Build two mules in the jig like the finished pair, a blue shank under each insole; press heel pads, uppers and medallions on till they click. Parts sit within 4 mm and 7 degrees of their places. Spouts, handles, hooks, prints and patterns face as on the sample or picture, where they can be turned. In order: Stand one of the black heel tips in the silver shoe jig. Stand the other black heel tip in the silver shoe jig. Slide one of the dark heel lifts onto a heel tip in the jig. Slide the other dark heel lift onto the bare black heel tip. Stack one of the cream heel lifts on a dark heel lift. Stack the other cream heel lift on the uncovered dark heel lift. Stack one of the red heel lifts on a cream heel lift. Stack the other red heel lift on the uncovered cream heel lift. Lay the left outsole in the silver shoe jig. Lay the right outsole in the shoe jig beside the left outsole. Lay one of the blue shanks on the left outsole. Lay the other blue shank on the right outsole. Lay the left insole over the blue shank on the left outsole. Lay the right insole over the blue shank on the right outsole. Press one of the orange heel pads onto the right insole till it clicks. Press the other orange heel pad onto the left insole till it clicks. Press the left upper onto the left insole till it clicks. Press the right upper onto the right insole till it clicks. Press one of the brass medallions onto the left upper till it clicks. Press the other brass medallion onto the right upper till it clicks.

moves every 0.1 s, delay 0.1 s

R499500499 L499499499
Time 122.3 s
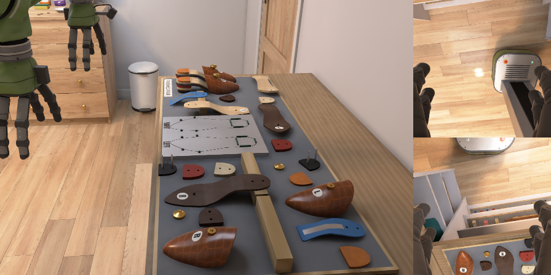C529 R417587419500600500506500600126t518426647i518574647m482574647r482426647e350545387 L419579515500600500494500400126t518574647i518426647m482426647r482574647e353542484

B502501500
R499499500 B508502502
L499500500 B517505504
B525508506
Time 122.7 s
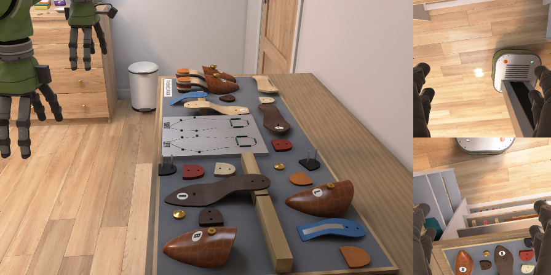C529 R418586419500600500505500600126t518426647i518574647m482574647r482426647e351545387 L420578516500600500495500400126t518574647i518426647m482426647r482574647e354542485

B533510507
B540512508
B547514510
B552517511
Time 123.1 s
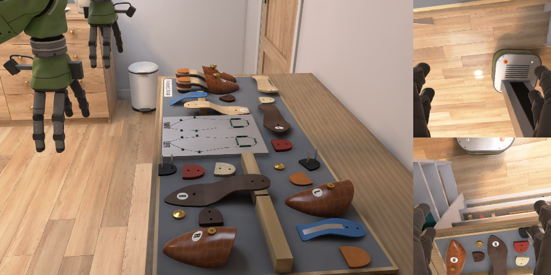C529 R433586425500600500503500600126t518426647i518574647m482574647r482426647e365545391 L433579522500600500497500400126t518574647i518426647m482426647r482574647e366542488

B556518512
R500500500 B558518512
B560519513
B561519513
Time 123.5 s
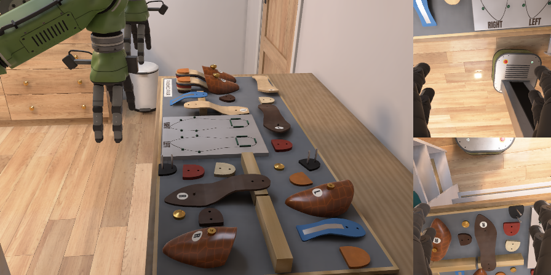C529 R458587436500600500500500600126t518426647i518574647m482574647r482426647e390545399 L454579532500600500500500400126t518574647i518426647m482426647r482574647e387542496

B561519513
B559518513
B556518512
B552516511
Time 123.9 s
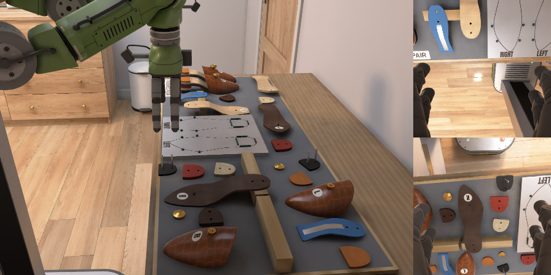C529 R483587448500600500496500600126t518426647i518574647m482574647r482426647e417545408 L476579544500600500504500400126t518574647i518426647m482426647r482574647e411542505

B547514510
B541512509
B533510507
B526508506
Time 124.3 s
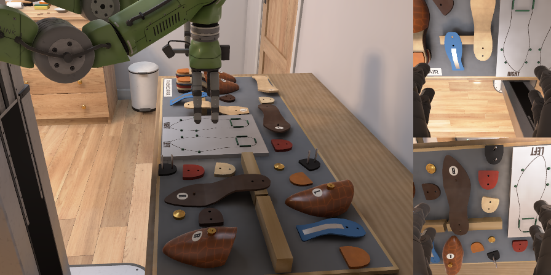C529 R502587457500600500493500600126t518426647i518574647m482574647r482426647e437545416 L492579553500600500507500400126t518574647i518426647m482426647r482574647e428542513

B517506504
B509503502
hold
hold
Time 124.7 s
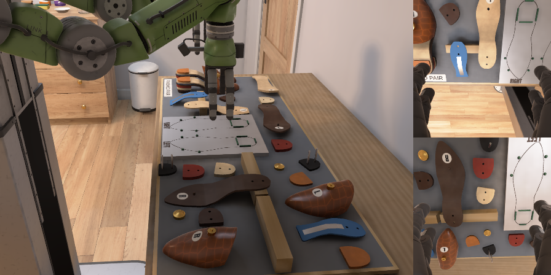C529 R508587461500600500492500600126t518426647i518574647m482574647r482426647e445545419 L497579556500600500508500400126t518574647i518426647m482426647r482574647e435542516

hold
hold
hold
hold
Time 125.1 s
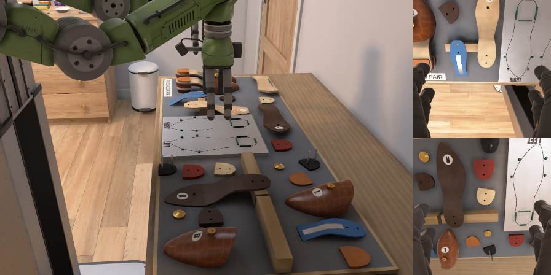C529 R507587460500600500492500600126t518426647i518574647m482574647r482426647e446545419 L496579556500600500508500400126t518574647i518426647m482426647r482574647e436542516

hold
hold
hold
R498500499 L498500499
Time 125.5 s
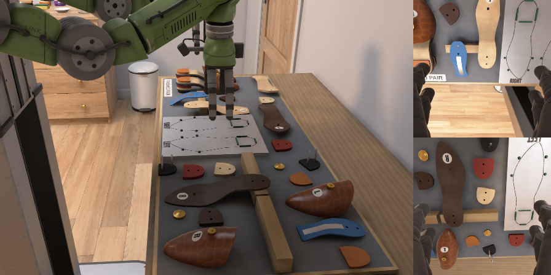C529 R508587460500600500492500600126t518426647i518574647m482574647r482426647e446545419 L497579556500600500508500400126t518574647i518426647m482426647r482574647e436542516

R499504499e501505500 L499504499e501505500
R500512499e501512500 L500512499e501512500
R500520500e500519500 L500520500e500519500
R499526500e500524500 L499525500e500525500
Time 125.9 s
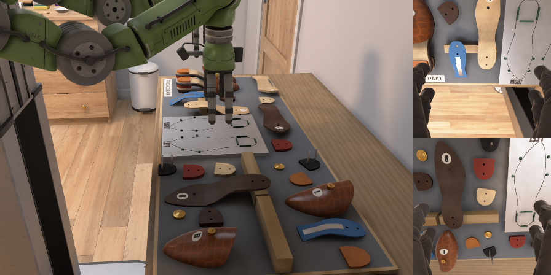C529 R508590460500600500492500600126t518426647i518574647m482574647r482426647e446547419 L497583556500600500508500400126t518574647i518426647m482426647r482574647e436544516

R499527499e500526500 L499526499e500526500
R499524499e500525500 L499524499e500525500
R499523499e500524500 L498523499e500523500
R498522500e500523500 L498522499e500523500
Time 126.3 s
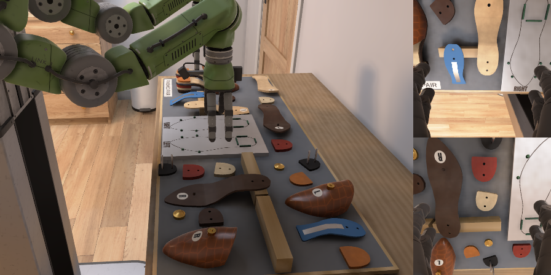C529 R508601460500600500492500600126t518426647i518574647m482574647r482426647e446558419 L497593556500600500508500400126t518574647i518426647m482426647r482574647e436555516

R499523500e500523500 L499522499e500523500
R499519499e500521500 L500519500e501521500
R499513499e501517501 L499513500e501516501
Re501508500 Le500508500
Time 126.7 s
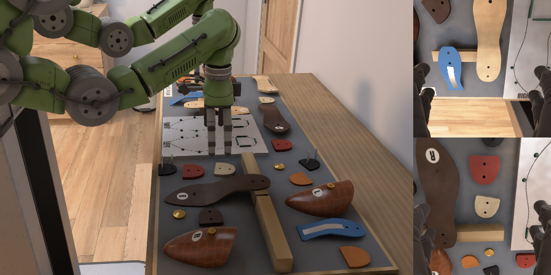C529 R508610460500600500492500600126t518426647i518574647m482574647r482426647e446567419 L497602556500600500508500400126t518574647i518426647m482426647r482574647e436564516

hold
L499499499
hold
hold
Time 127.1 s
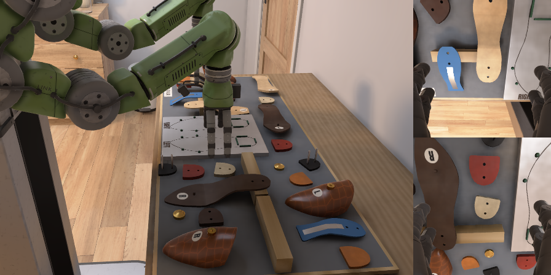C529 R508610460500600500492500600126t518426647i518574647m482574647r482426647e446569419 L496603556500600500508500400126t518574647i518426647m482426647r482574647e436566516

hold
R500500499t500503500i500498500m500498500r500502500 L499500500t500497500i500503500m500503500r500497500
R502500500t500508500i500492500m500492500r500508500 L499500501t500492500i500509500m500509500r500491500
R504500500500501500500t500512500i500488500m500488500r500512500 L500499503500499500500t500488500i500512500m500512500r500488500
R507500501t500511500i500489500m500489500r500511500 L501499505t500489500i500511500m500511500r500489500
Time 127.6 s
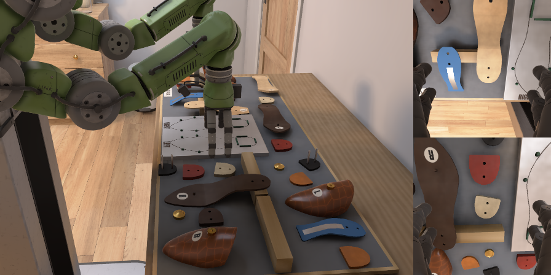C529 R508611460500600500492500600125t518430647i518571647m482571647r482429647e446569420 L497603556500600500508500400125t518570647i518430647m482430647r482570647e436566517

R510499501500502500500t500508500i500489500m500489500r500511500 L502499508500499500500t500492500i500511500m500511500r500489500
R514499502500503500500t500505500i500489500m500489500r500511500 L502500511500498500500t500494500i500511500m500511500r500489500
R517499502500503500500t500504500i500489500m500489500r500511500 L503500513500497500500t500495500i500511500m500511500r500489500
R520499503500503499500t500505500i500489500m500489500r500511500 L502499516501497500500t500495500i500511500m500511500r500489500
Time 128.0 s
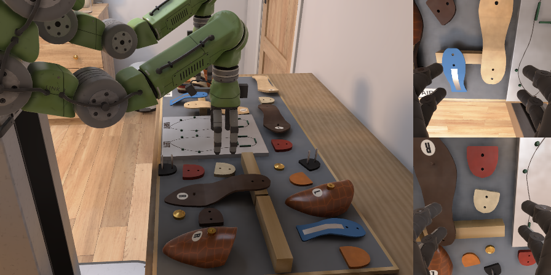C529 R513611461499600500495500600098t518442647i518556647m482556647r482444647e450569422 L498603560500600499510500400098t518558647i518444647m482444647r482556647e438566518

R522499504500504499500t500507500i500489500m500489500r500511500 L501498519501497499500t500493500i500511500m500511500r500489500
R524500504500505499500t500508500i500489500m500489500r500511500 L499499521500496499500t500492500i500511500m500511500r500489500
R525500503501505500500t500509500i500489500m500489500r500511500 L497499521500496500500t500491500i500512500m500512500r500488500
R526499503501504500500t500509500i500488500m500488500r500512500 L492499521500496500500t500491500i500512500m500512500r500488500e505502510
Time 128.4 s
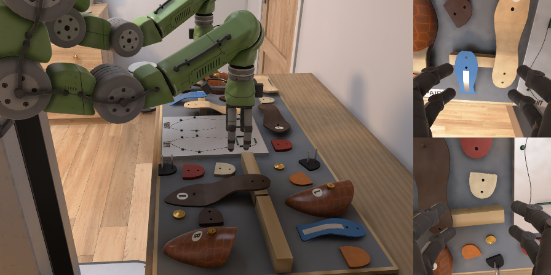C529 R522611463500600499500501600077t518449647i518543647m482543647r482457647e458568426 L498603568500600500515500401077t518550647i518457647m482457647r482543647e441565522

R525499504500504499500t500509500i500488500m500488500r500512500e514499505 L488499519501496500500t500491500i500511500m500511500r500489500e501505507
R525499504500504499500t500508500i500490500m500490500r500510500 L483499516501496500500t500492500i500505500m500505500r500495500
R525498503500505499500t500511500 L480498513501496500500t500489500i500504500m500504500r500496500
R526499503500505499500t500512499 L478500511500496500500t500496499i500507498m500507498r500493498
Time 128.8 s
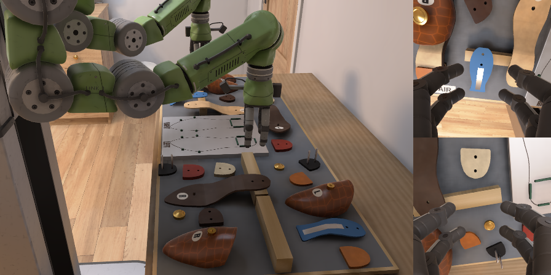C529 R533611465499600500507500600053t518460647i518530647m482530647r482470647e467567430 L494603576500600500521500402054t518539647i518469647m482469647r482531647e442566525

R525501504500504499500t500505499i500492498m500492498r500508498 L478500510500496500500t500481495i500530490m500530490r500470490
R525501504501504499500t500518494i500471489m500471489r500529489 L477500508500496500500t500496500i500501500m500501500r500499500
R525502503501504499500t500504500i500501500m500501500r500499500 L476501506500495500500t500490498i500508498m500508498r500492498
R526504503500505499500t500512497i500489496m500489496r500511496 L476502505500495500500t500504502i500485504m500485504r500515504
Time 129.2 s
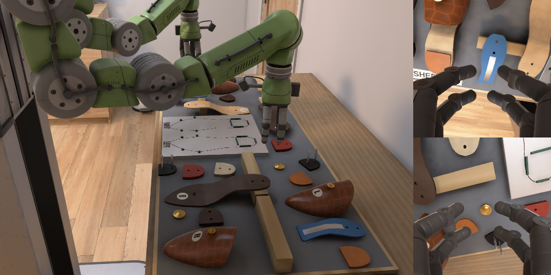C529 R544611467500600500513500599030t518472645i518519645m482519645r482481645e477565433 L485603580500600500526500404021t518524644i518487642m482487642r482513642e438566525

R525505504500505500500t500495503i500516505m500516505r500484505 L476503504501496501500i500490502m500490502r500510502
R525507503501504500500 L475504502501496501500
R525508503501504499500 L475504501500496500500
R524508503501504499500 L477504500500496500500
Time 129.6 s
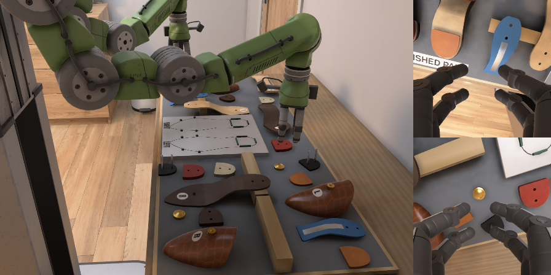C529 R555613469499600500520501598029t518476646i518521646m482521646r482479646e487562436 L475605582500600500533500405038t518528646i518473646m482473646r482527646e434568522

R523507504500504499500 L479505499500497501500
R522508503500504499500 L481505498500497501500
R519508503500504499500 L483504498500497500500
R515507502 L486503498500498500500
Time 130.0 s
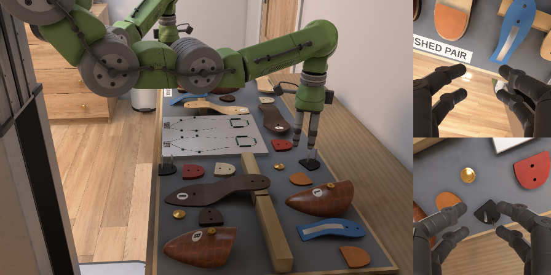C529 R565617471499600500525501597036t518474647i518526647m482526647r482474647e495558439 L467607582500600500537500407040t518528646i518472646m482472646r482528646e431569519

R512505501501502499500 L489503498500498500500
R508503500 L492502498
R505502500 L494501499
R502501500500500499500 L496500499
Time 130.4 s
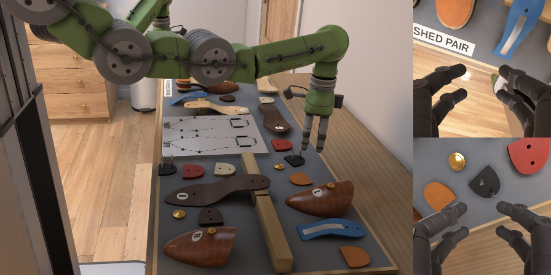C529 R571620472499600500529500596036t518474647i518526647m482526647r482474647e500554441 L462608582500600500540500408040t518528646i518472646m482472646r482528646e430571516

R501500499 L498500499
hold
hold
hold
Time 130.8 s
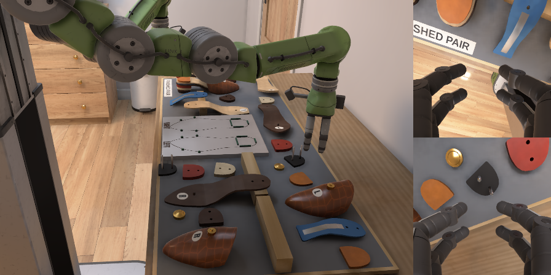C529 R572620472500600500529500596036t518474647i518526647m482526647r482474647e501554441 L461609582500600500540500408040t518528646i518472646m482472646r482528646e429571516

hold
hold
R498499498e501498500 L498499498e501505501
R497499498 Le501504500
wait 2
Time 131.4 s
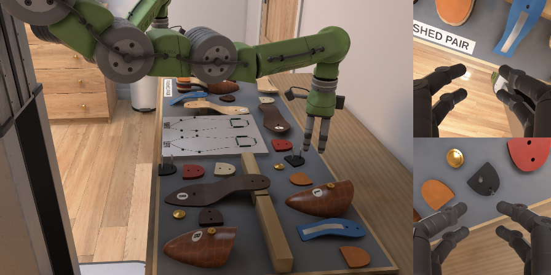C529 R572620472500600500529500596036t518474647i518526647m482526647r482474647e501554441 L461608582500600500540500408040t518528646i518472646m482472646r482528646e429572516

hold
R496497501500501500500
R491496503
R483498507500501500500
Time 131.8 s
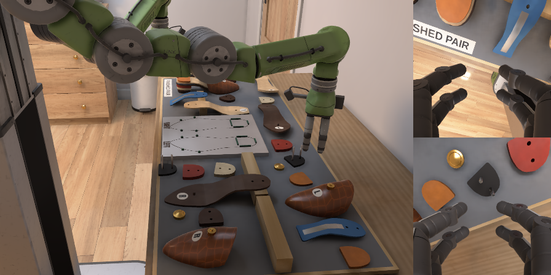C529 R571620472500600500529500596036t518474647i518526647m482526647r482474647e500554441 L461608582500600500540500408040t518528646i518472646m482472646r482528646e429572516

R477500510500502500500
R480501508
R487501505
R494501502
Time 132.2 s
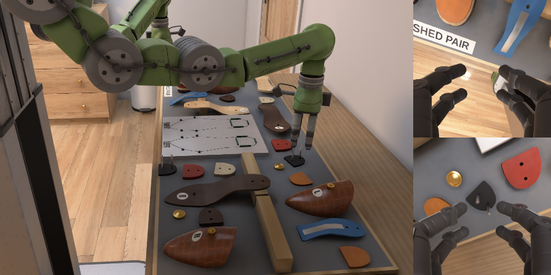C529 R564620475500600500531500595036t518474647i518526647m482526647r482474647e494559441 L461608582500600500540500408040t518528646i518472646m482472646r482528646e429572516

L500499498
hold
hold
R499508499
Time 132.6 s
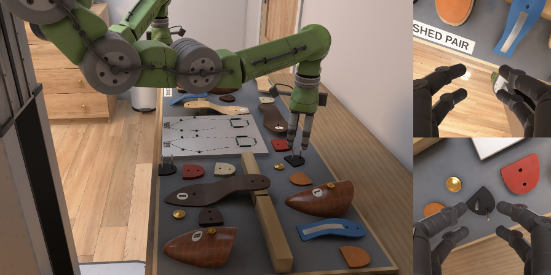C529 R563620476500600500531500595036t518474647i518526647m482526647r482474647e494560442 L461608581500600500540500408040t518528646i518472646m482472646r482528646e429572516

R499518499501501499500
R498524499
R499522499
R499518499500500500500
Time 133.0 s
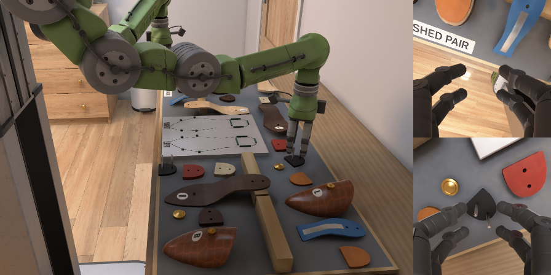C529 R563626476500600500532500595036t518474647i518526647m482526647r482474647e493562441 L461608581500600500540500408040t518528646i518472646m482472646r482528646e429572516

R500513499
R499509499
R499506499
hold
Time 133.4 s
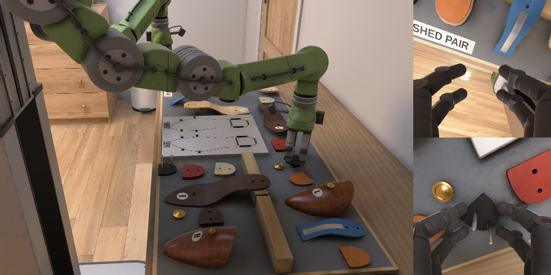C529 R563633476500600500532500595036t518474647i518526647m482526647r482474647e494564442 L461608581500600500540500408040t518528646i518472646m482472646r482528646e429572516

hold
hold
Rt500506500i500494500m500494500r500506500
Rt500511500i500488500m500488500r500512500
Rt500503499i500495499m500495499r500505499
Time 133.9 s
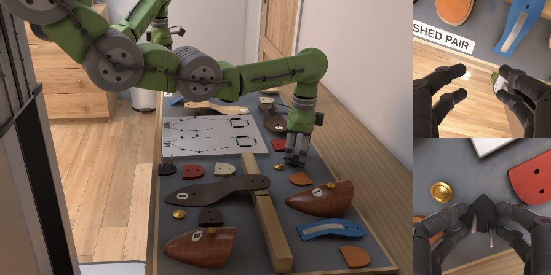C529 R563634476500600500532500595034t518475647i518526647m482526647r482474647e494564442 L461608581500600500540500408040t518528646i518472646m482472646r482528646e429572516

Rt500504498i500492497m500492497r500508497
Ri500492496m500493496r500508496
Rt500503499
hold
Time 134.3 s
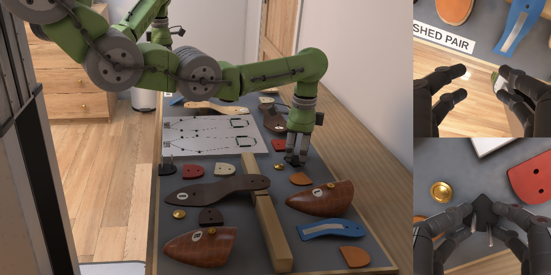C529 R563633476500600500532500595024t518481646i518521646m482520646r482478647e494564442 L461608581500600500540500408040t518528646i518472646m482472646r482528646e429572516

hold
R498498499
R496496500
R490489505501502500500m500494498
R482483511502506499500
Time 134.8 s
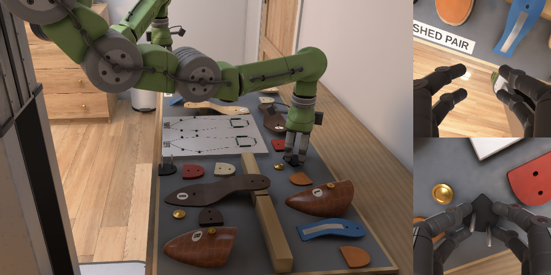C529 R562633477500600500532500595024t519480646i518520646m482520646r482478647e493564441 L461608581500600500540500408040t518528646i518472646m482472646r482528646e429572516

R470479518503510499500
R459479525504512499500t500504499i500492498m500493498r500510497
R453484529505514498500t500505498i500490497m500491497r500512496
R452492530505514498500t500506498i500489496m500490497r500513496
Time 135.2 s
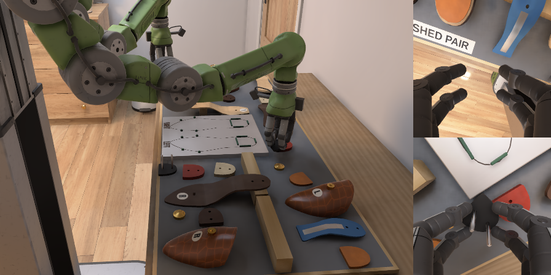C529 R549625485503600505546494589024t519481646i518520646m482519646r482478646e484569441 L461608581500600500540500408040t518528646i518472646m482472646r482528646e429572516

R457501527504513499500
R465506522503511499500
R477508514503507500500
R488507507502503500500
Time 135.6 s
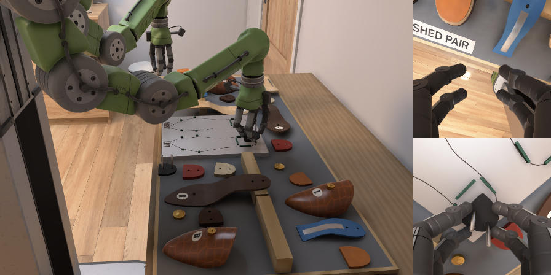C529 R532625496507599509560489579023t519481646i518520646m482519646r482478646e471577441 L461608581500600500540500408040t518528646i518472646m482472646r482528646e429572516

R495504502
hold
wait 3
R500501499499499501500
R500502499
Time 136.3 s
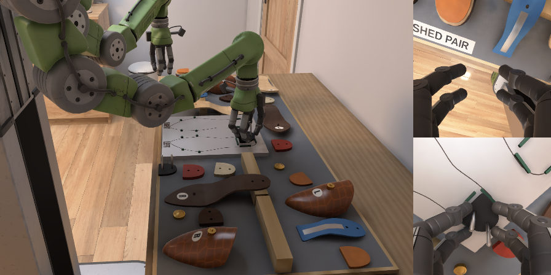C529 R531627497506599510561488578023t519481646i518520646m482519646r482478646e469579441 L461608581500600500540500408040t518528646i518472646m482472646r482528646e429572516

R500503499499499501500
R499503499
R498502497
R497501496499500500500
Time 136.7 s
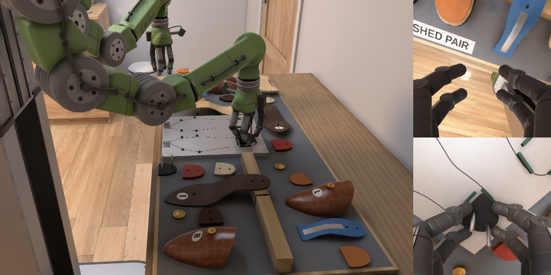C529 R531628497505599509560490579023t519481646i518520646m482519646r482478646e470578442 L461608581500600500540500408040t518528646i518472646m482472646r482528646e429572516

R498501498497500502500
R499502500494500503500
R500503501493500504500
R500503501494500503500
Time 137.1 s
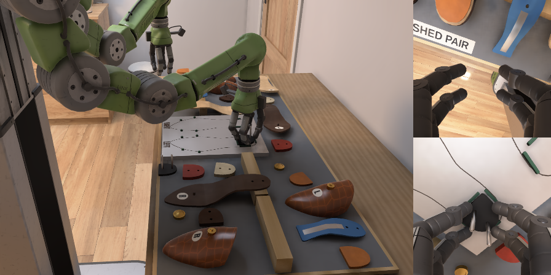C529 R530629496503600506561493579023t519481646i518520646m482519646r482478646e471577443 L461608581500600500540500408040t518528646i518472646m482472646r482528646e429572516

R500501500497500502500
L499499499
hold
hold
